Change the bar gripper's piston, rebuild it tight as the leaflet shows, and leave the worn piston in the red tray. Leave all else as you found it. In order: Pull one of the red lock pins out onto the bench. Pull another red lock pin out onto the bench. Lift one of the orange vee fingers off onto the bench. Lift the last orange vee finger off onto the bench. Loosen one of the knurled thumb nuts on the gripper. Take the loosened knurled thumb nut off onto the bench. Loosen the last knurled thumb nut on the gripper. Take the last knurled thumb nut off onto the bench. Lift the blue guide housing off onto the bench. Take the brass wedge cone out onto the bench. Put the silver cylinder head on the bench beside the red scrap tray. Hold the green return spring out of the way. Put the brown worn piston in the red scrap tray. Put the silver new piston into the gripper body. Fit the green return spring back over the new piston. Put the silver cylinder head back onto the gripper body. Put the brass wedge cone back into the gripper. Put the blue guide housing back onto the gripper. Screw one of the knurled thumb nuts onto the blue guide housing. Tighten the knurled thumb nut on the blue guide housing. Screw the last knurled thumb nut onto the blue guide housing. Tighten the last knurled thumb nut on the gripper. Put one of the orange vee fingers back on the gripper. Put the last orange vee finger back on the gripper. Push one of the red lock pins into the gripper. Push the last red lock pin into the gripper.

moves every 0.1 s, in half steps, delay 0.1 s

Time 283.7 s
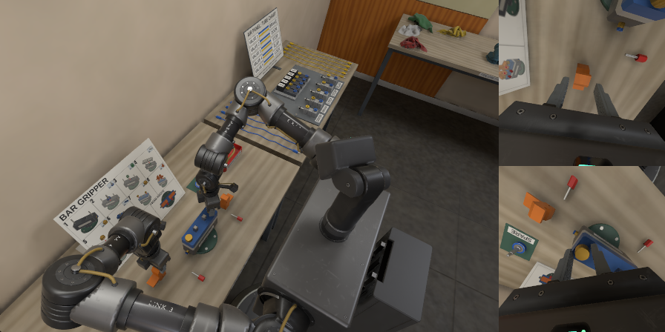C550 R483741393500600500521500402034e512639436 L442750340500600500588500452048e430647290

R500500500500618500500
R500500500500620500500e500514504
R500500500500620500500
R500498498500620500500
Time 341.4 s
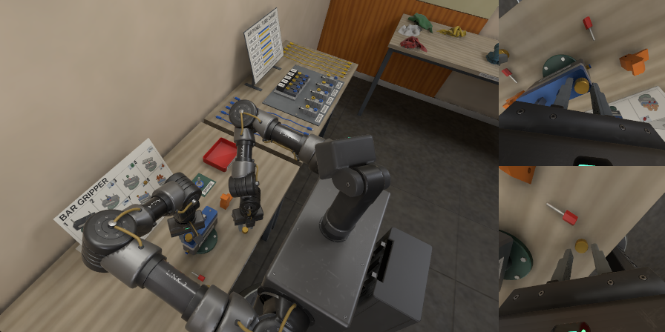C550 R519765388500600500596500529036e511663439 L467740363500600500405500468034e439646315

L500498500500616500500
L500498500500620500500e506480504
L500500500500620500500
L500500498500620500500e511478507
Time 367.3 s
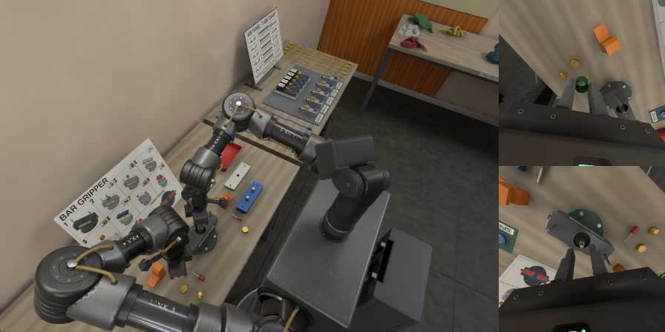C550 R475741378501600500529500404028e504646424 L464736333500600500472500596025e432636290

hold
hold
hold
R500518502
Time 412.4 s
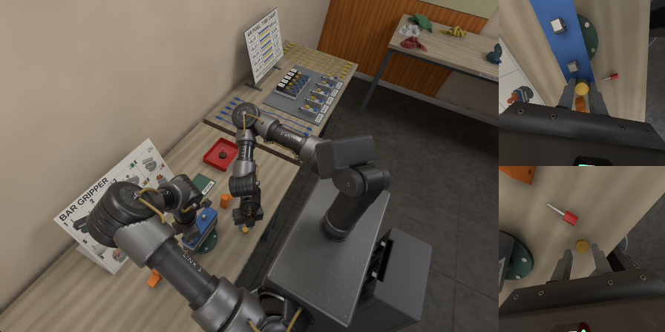C550 R519765388500600500596500528037e514668442 L467740363500600500541500409025e448629321

L498500496500616500500
L498500496498588500500
L498502498500554500510
L498500498500518500509
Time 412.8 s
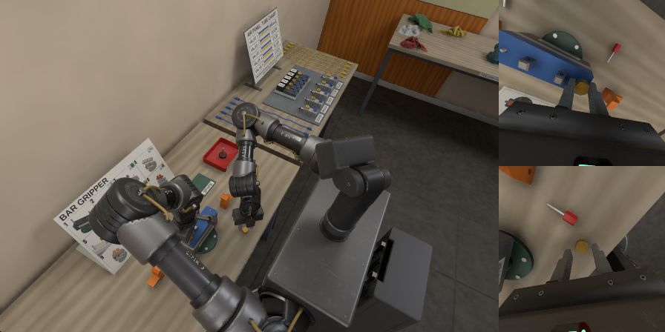C550 R519765388500600500596500528037e514668442 L467740362500600500469500405025e450626322

L498500498500486502500
L500498500498444502500
L502498500498408500500
L502500502500390500500
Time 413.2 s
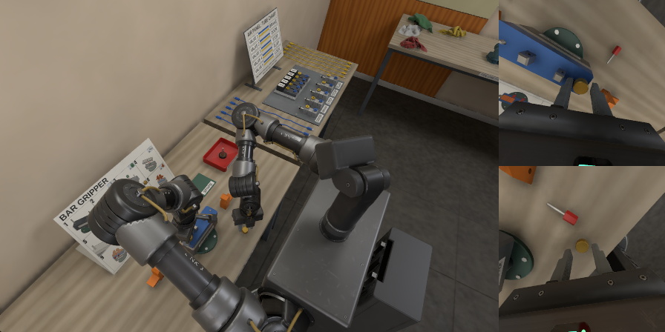C550 R519765388500600500596500528037e514668442 L467740362500600500492500400034e449627321

L500500500500388500500
L498500498500388500500e489514493
L500500498500388500500
L502500500500388500500
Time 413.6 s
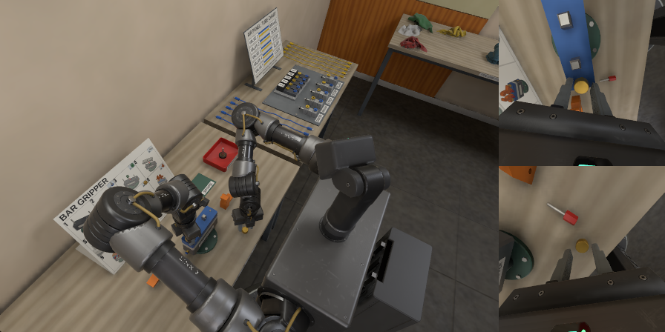C550 R519765388500600500596500528037e514668442 L467740362500600500560500420034e446631319

L502500502500390500500
L500500500500390500500e492516495
L498500498500390502500
L500500500500388500500
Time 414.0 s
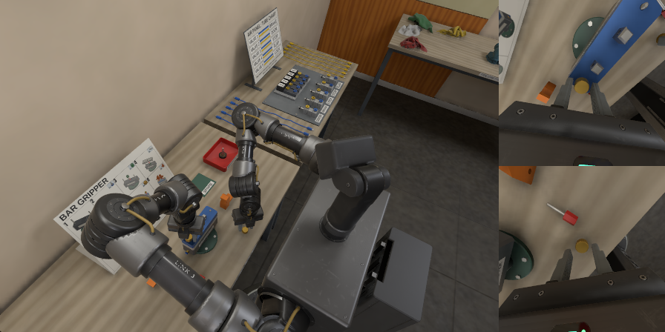C550 R519765388500600500596500528037e514668442 L467740362500600500600500500034e444635318

L502500500500388500500
L500500500500388500500e494514496
L500500500500390500500
L500500500500388500500
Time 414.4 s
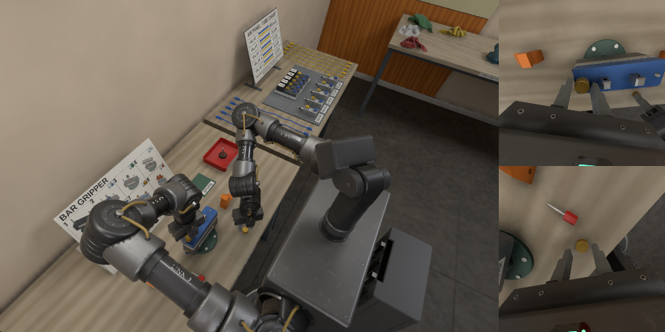C550 R519764388500600500596500528037e514668442 L467740362500600500567500574034e442639316

L500500500500388500500
L500500500498388500500
L500500500498388500500e496512498
L502500500500388500500
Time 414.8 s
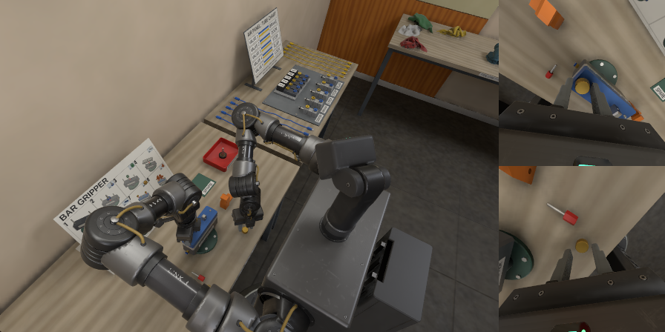C550 R519765388500600500596500528037e514668442 L467740362500600500491500600034e440643315

L500500500500388500500
L500500498500388500500
L500500500500388500500e500500500
L500500500500390500500e504488504
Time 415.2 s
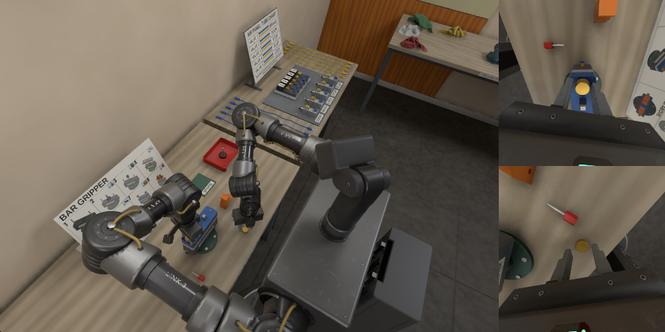C550 R519765388500600500596500528037e514668442 L467740362500600500420500560034e439647314

L502498500500388500500
L502500500500386500500e496510496
L500502500500394500487
L498500500500428500500
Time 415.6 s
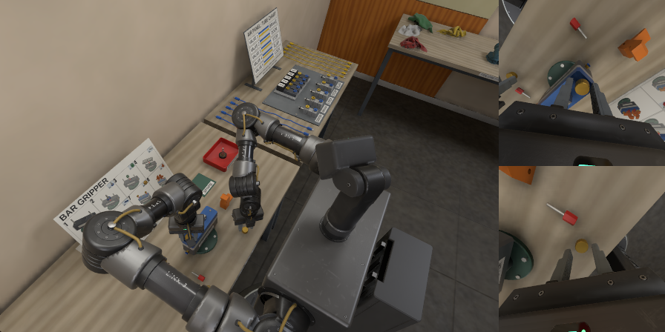C550 R519765388500600500596500528037e514668442 L467740362500600500402500482034e439647314

L500500500500464500500
L502500500500486500500
hold
hold
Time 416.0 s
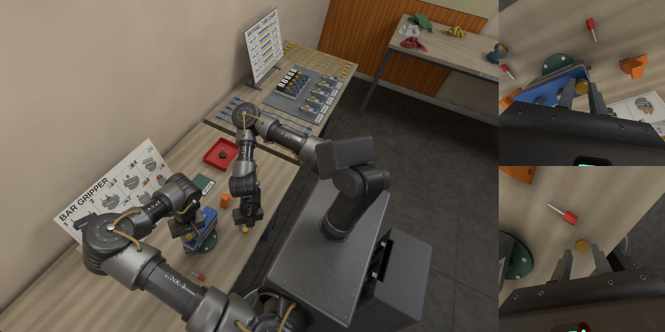C550 R519765388500600500596500528037e514668442 L467740362500600500410500457026e438649314

L500500500500502500494
hold
hold
L500500500500550500500
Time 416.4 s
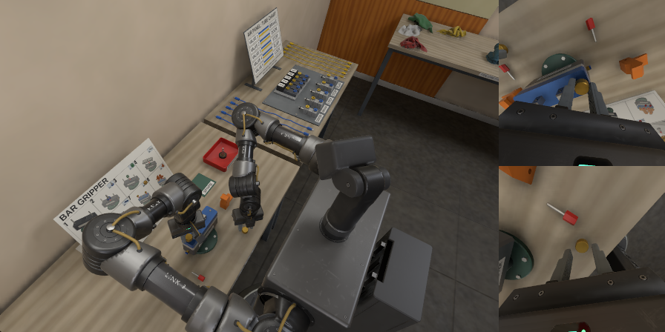C550 R519765388500600500596500528037e514668442 L467740362500600500410500457026e438649314

L500500500500600500500e506482506
L500500500500620500500
L502500500500618500500
L502500500500622500500e509482507
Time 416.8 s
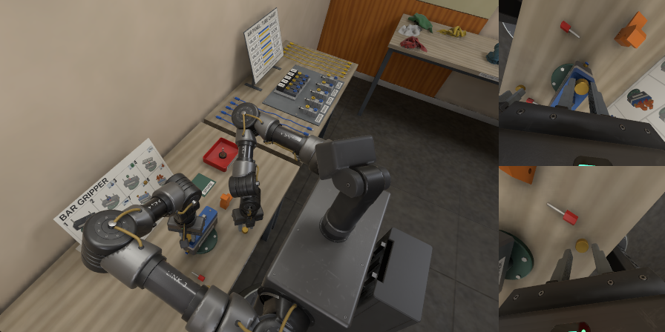C550 R519765388500600500596500528037e514668442 L467740362500600500403500524026e439646315

L502500500500622500500
L502500500500622500500
L502500500500622500500e508478505
L504500500500620500500
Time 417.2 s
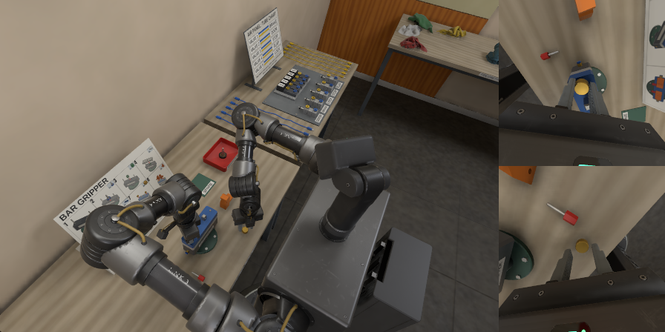C550 R519765388500600500596500528037e514668442 L467740362500600500459500591026e440642315

L504500498500620500500
L504500498500622500500e511478507
L504500498500620500500
L504500498500620500500
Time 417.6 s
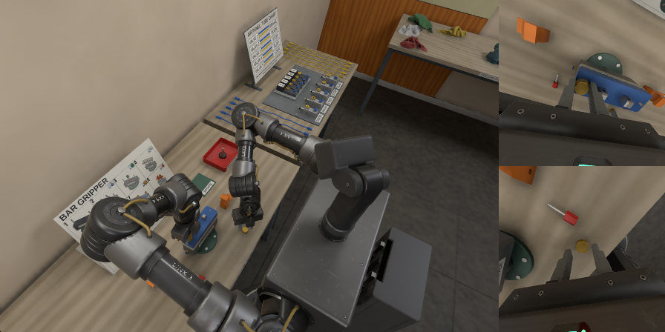C550 R519765388500600500596500528037e514668442 L467741363500600500546500589026e442637317

L504500496500620500500
L504500496500622500500e513478507
L502500496498622500500
L502500496498622500500
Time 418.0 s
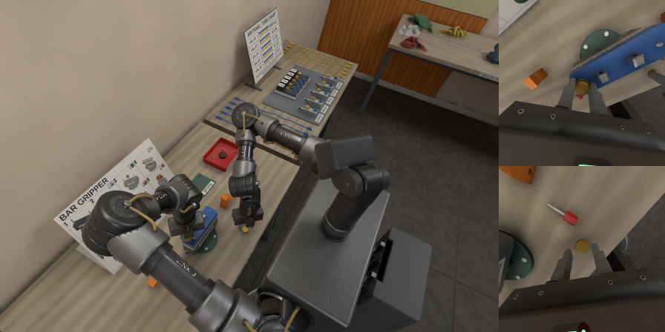C550 R519765388500600500596500528037e514668442 L467741363500600501598500520026e445633318

L502500496498622500500e515480511
L502500496500622500500
L502500496500620500500
L500500496498622500500e502496502
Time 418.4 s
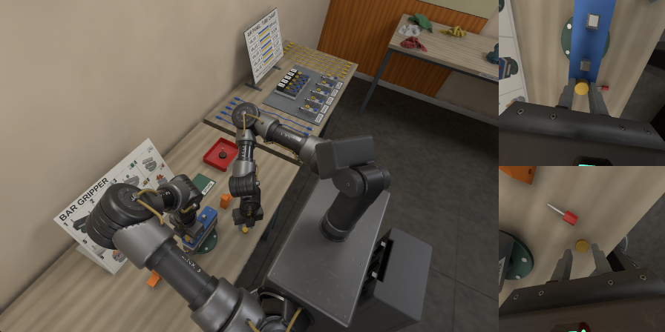C550 R519765388500600500596500528037e514668442 L467741363500600501584500445026e447629320

L500500496498620500500
L500500496500620500500
L500500496500616500500
L500500498500588500500
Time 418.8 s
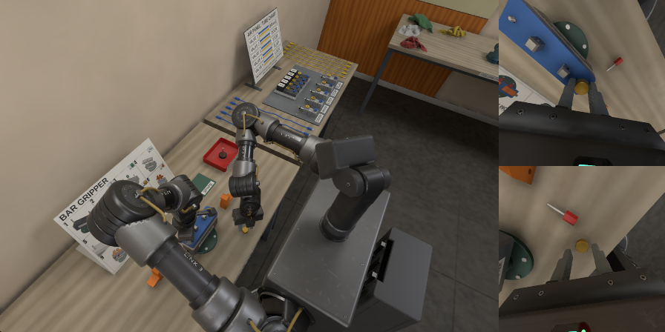C550 R519765388500600500596500528037e514668442 L467741363500600500498500400026e449628321

L500500498500554500510
L500500498500518500509
L500500498500488500500
L500498500500444500500
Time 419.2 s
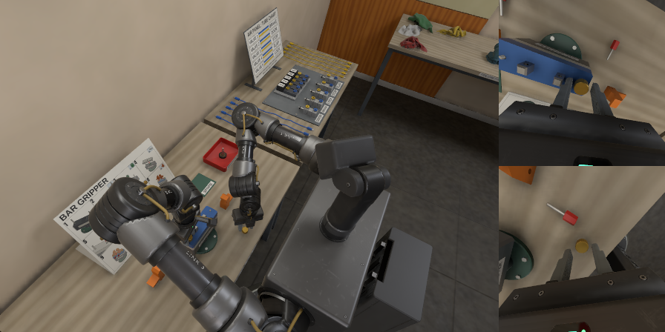C550 R519765388500600500596500528037e514668442 L467741362501600500467500406036e450626322

L500498500500408500500e494510496
L498500500500392500500
L500502500500388500500
L500500500500386500500
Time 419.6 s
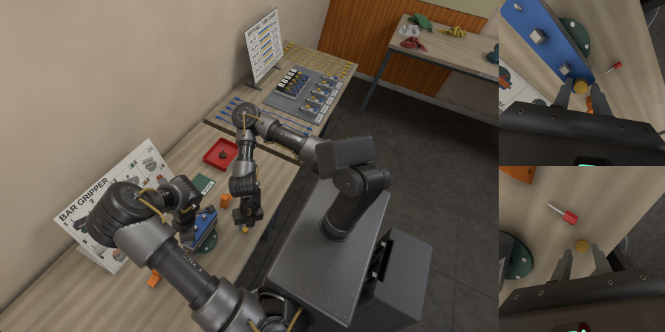C550 R519765388500600500596500528037e514668442 L467741362500600500532500405035e448628320

L500500500498386500500
L500500500498388500500e492514497
L500500500500390500500
L502500500500390500500
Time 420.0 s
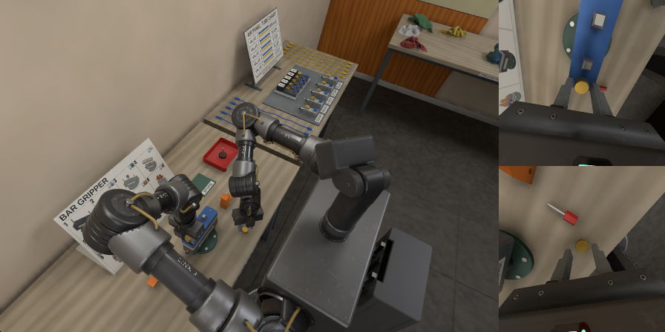C550 R519764388500600500596500528037e514668442 L467741362500600500592500461035e445632319

L502500500500390500500
L500500498500390502500e494514496
L500500498500390500500
L500498500500388500500
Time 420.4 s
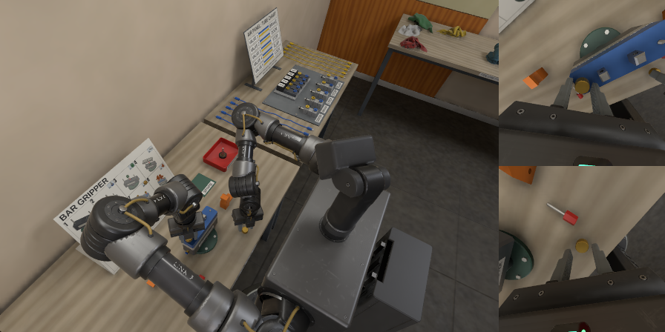C550 R519765388500600500596500528037e514668442 L467741362500600500591500540035e443636317

L500500500498388500500
L500502500500388500500e494516496
L500500500500388500500
L500500500500386500500
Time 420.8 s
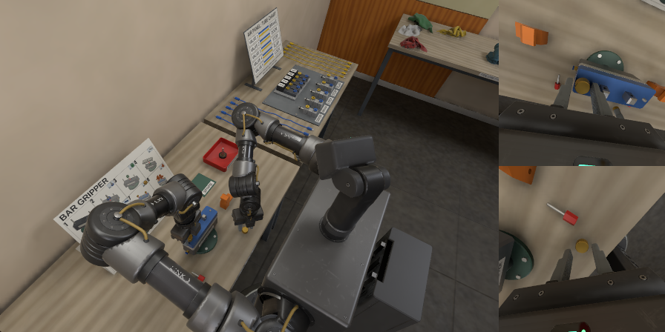C550 R519765388500600500596500528037e514668442 L467741362500600500532500595035e441640316

L500500500500388500500
L500500500500388500500e496514498
L500500500500388500500
L500500500500388500500
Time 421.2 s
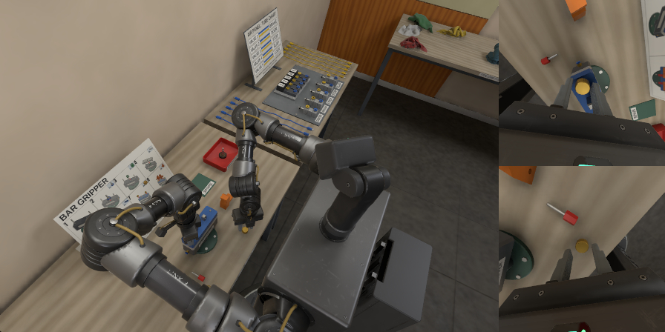C550 R519764388500600500596500528037e514668442 L467741362500600500452500588035e440644315

L500500500500386500500e498516500
L500500500498390500500e504494506
L502500500500388498500e506490506
L502498500500390500500
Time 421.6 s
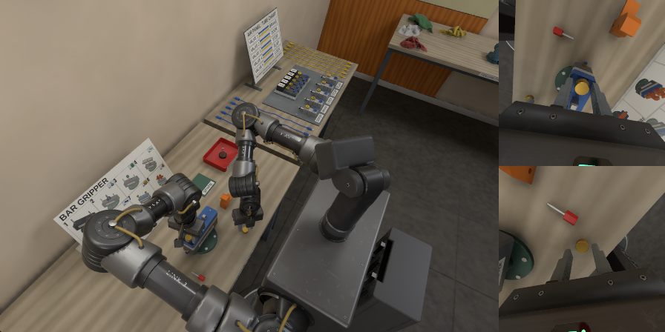C550 R519765388500600500596500528037e514668442 L467741362500600500405500533035e439646315

L500498500500394500487
L498500498500426500500
L500500500500462500500
L500502500500486500500
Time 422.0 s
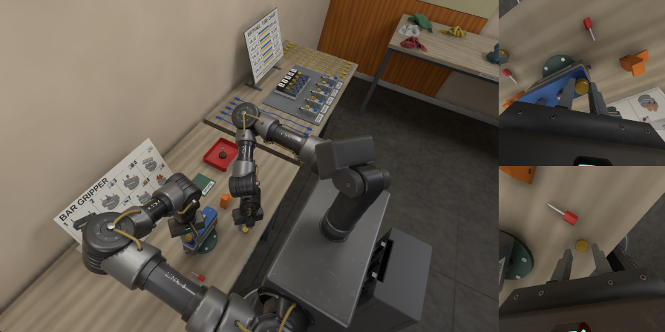C550 R519765388500600500596500528037e514668442 L467740362500600500408500460026e439648314

hold
L500502500500500500494
hold
hold
hold
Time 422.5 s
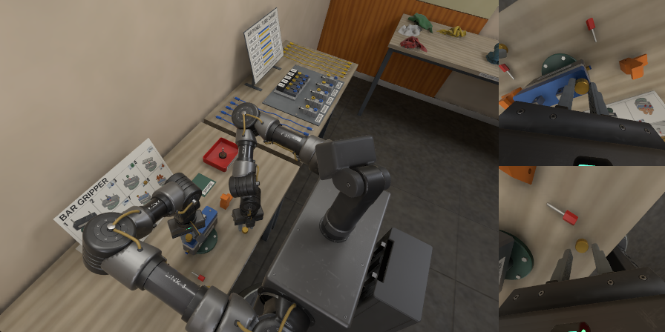C550 R519765388500600500596500528037e514668442 L467740362500600500410500457026e439648314

L500502500500552500500
L500502500500600500500e506482506
L500502500500620500500
L502502500500620500500
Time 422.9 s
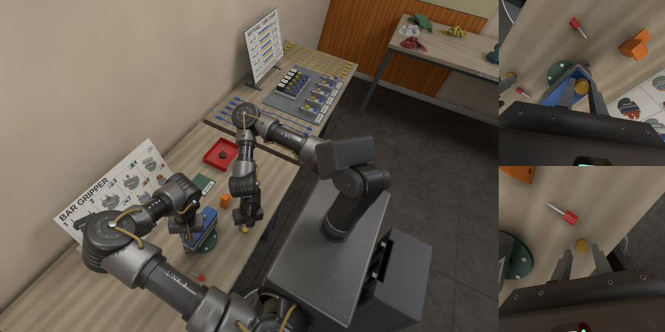C550 R519764388500600500596500528037e514668442 L467740362500600500400500502026e439646315

L502502500500620500500e509480507
L502502500500622500500
L502502500500622500500
L502502498500622500500
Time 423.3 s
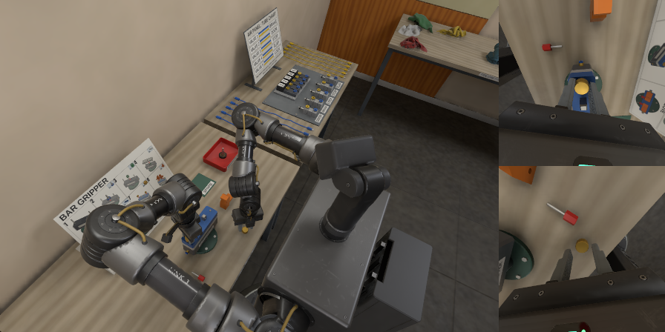C550 R519765388500600500596500528037e514668442 L467740362500600500439500579026e440642316

L502502498500622500500e511478507
L504502498500622500500
L504502498500622500500
L504502498500620500500
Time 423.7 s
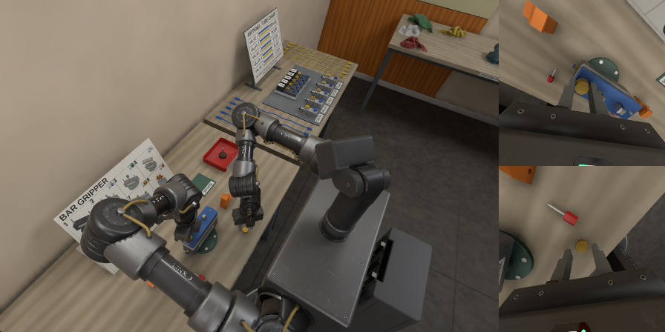C550 R519765388500600500596500528037e514668442 L467741363500600500524500597026e442638317

L504502498500622500500e513478509
L502502498498620500500
L502502496498620500500
L502502496500622500500
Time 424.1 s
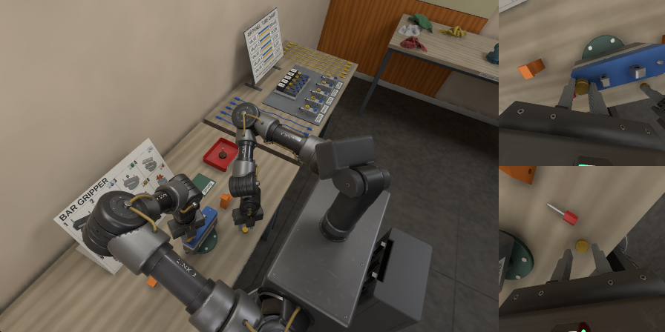C550 R519765388500600500596500528037e514668442 L467741363500600500591500541026e445634319

L502502496500620500500e515478509
L502502496498622500500
L502502496498620500500
L502502496498622500500e502498502
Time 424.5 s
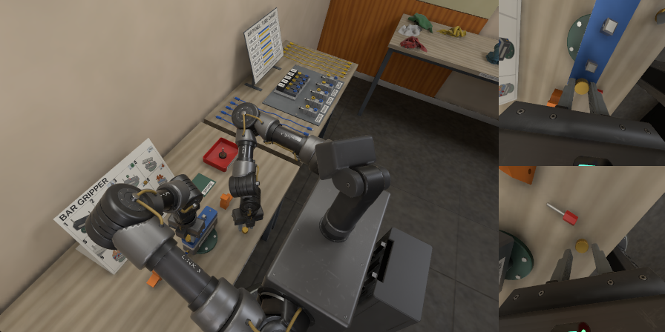C550 R519765388500600500596500528037e514668442 L467741363500600500589500455026e447630320

L500502496500622500500
L500502496500620500500e502498502
L500502496500622500500e498504500
L500502498498616500500
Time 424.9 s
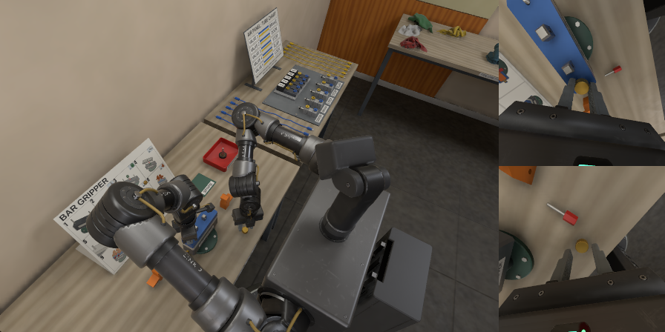C550 R519764388500600500596500528037e514668442 L467741363500600500521500402026e448628321

L500502498500590500500
L500500498500556500510
L500500498500520500509
L500500498500486500500
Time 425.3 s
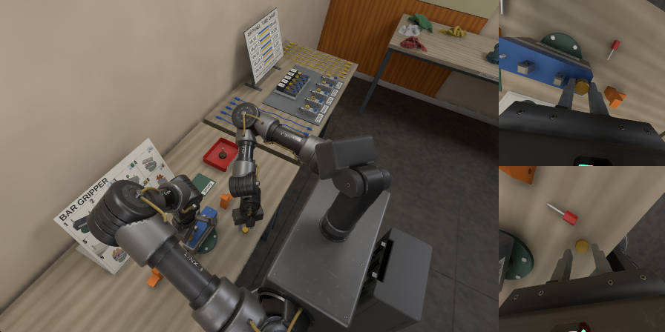C550 R519765388500600500596500528037e514668442 L467741362500600500465500406026e449628321

L500500498500444500500
L500500500498408500500
L500500502498390500500
L500500500500388500500
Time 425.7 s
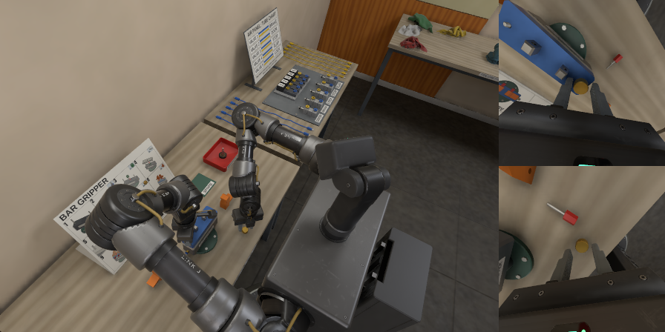C550 R519764388500600500596500528037e514668442 L467741362500600500502500400035e447630320

L500500498500388500500e489516493
L500500498500388500500
L500500500500390502500
L500500500500390500500
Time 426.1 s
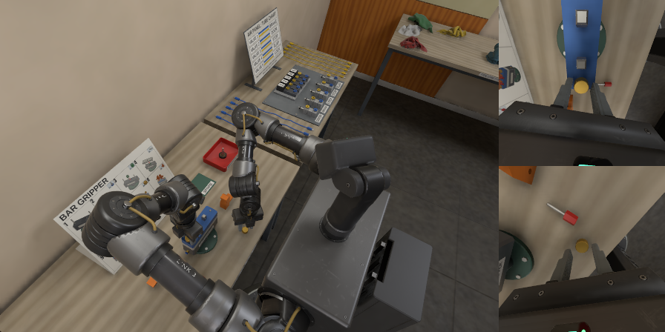C550 R519764388500600500596500528037e514668442 L467741362500600500582500442035e445634318

L500500500500388500500
L500500500500388500500e494514496
L500500500500388500500
L502500500500388500500
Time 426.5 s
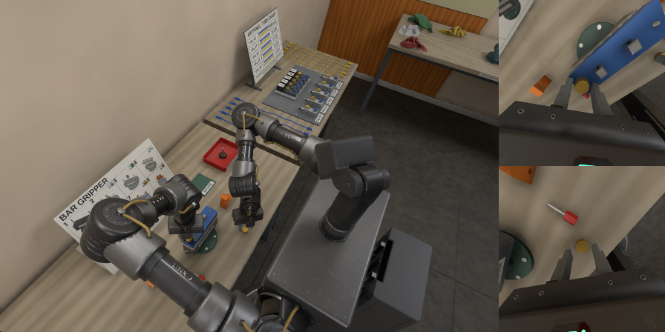C550 R519765388500600500596500528037e514668442 L467741362500600500598500521035e442638317

L502500500500388500500
L500500500498386500500e496518500
L500502500498388500500
L500500500500390500500
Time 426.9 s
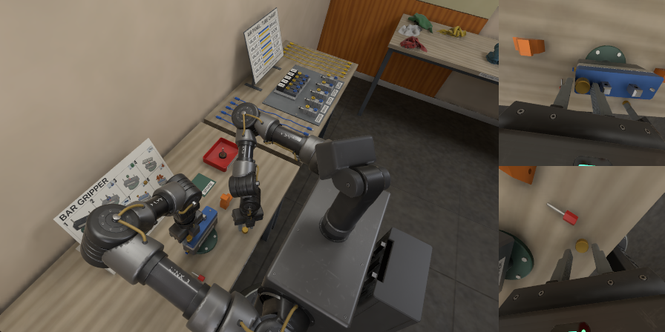C550 R519765388500600500596500528037e514668442 L467741362500600500550500586035e441642316

L500500500500388500500e494514494
L500500500500388500500
L500500500500388500500
L500500500500388500500e498510498
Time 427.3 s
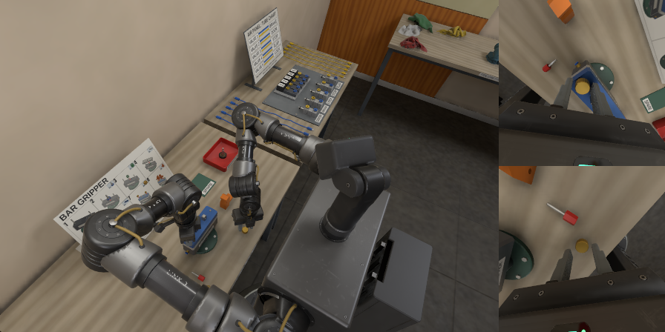C550 R519765388500600500596500528037e514668442 L467741362500600500470500595035e439645315

L500500500498390500500e502490502
L502498500500390500500
L500498500500388500500e498506498
L500500498500388500500e500500500
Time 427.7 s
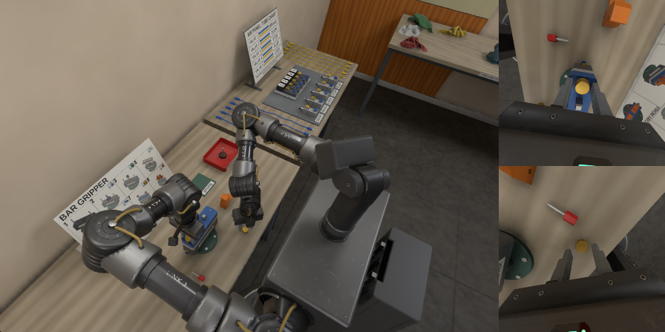C550 R519764388500600500596500528037e514668442 L467741362500600500415500552035e439646315

L500500500500388500500e504490504
L500500500500394500487
L500500500500428500500
L500500500500462500500
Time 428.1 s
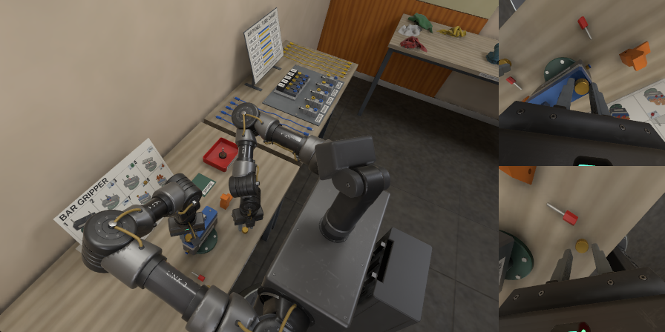C550 R519765388500600500596500528037e514668442 L467741362500600500404500474029e439646315

L500500500500486500500
hold
L500500500500500500495
hold
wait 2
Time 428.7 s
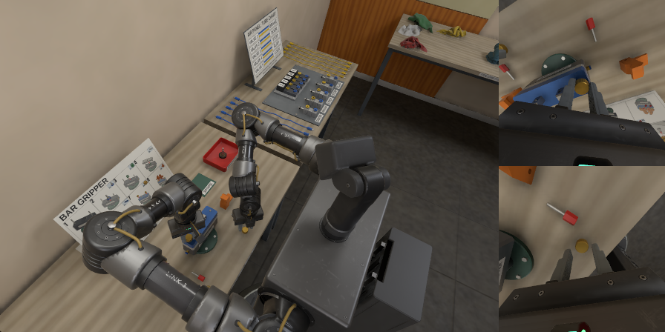C550 R519765388500600500596500528037e514668442 L467741362500600500410500457025e439647314

L500502500500550500500e504488504
L500502500500600500500
L500502500500620500500
L502502500500620500500e506482506
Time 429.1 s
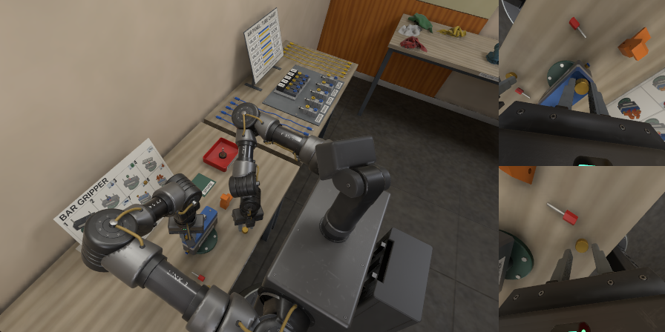C550 R519764388500600500596500528037e514668442 L467741362500600500400500502025e439645315

L502502500500622500500
L502502500500620500500
L502502500500622500500e508480505
L502502500500622500500
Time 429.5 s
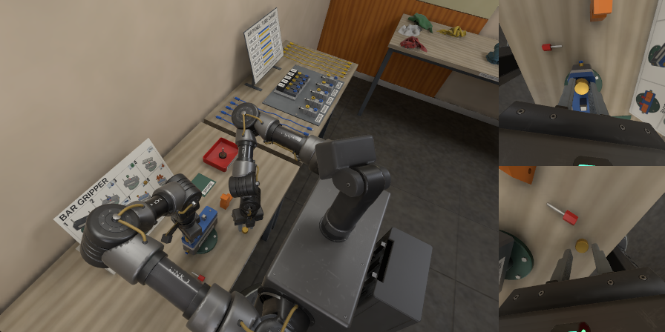C550 R519765388500600500596500528037e514668442 L467741362500600500440500580025e441641316

L502502498500620500500
L504502498500620500500e511478507
L504502498500620500500
L504502498500620500500
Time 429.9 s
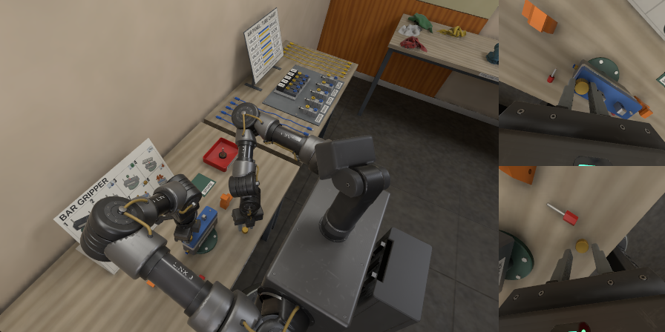C550 R519765388500600500596500528037e514668442 L467741363500600500514500599025e443637317

L504500498498622500500
L502500498498622500500e515478511
L502502498500620500500
L502502496500622500500
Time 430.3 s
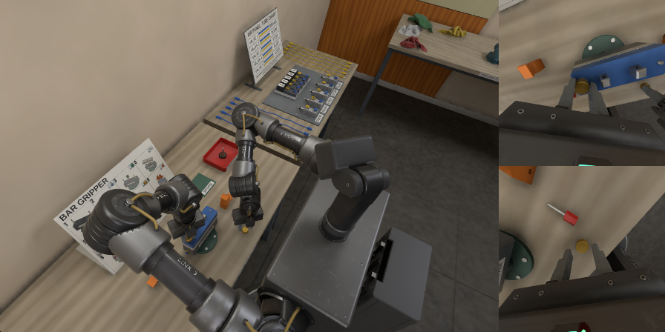C550 R519765388500600500596500528037e514668442 L467741363500600500591500541025e445633319

L502502496500622500500e515478511
L502502496500620500500
L502502496500620500500e500500500
L502502496500622500500
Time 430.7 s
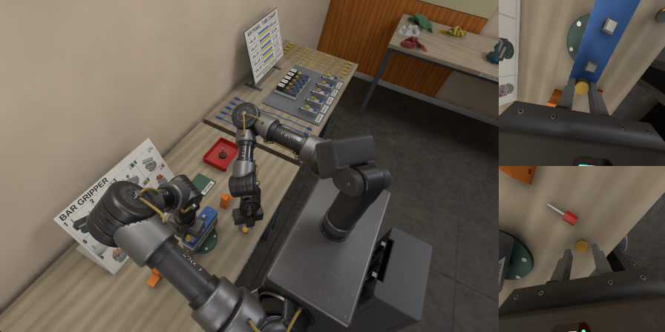C550 R519765388500600500596500528037e514668442 L467741363500600500589500455025e448628321

L502502496500620500500e498508500
L500500498500620500500
L500500498500620500500
L500502498500616500500
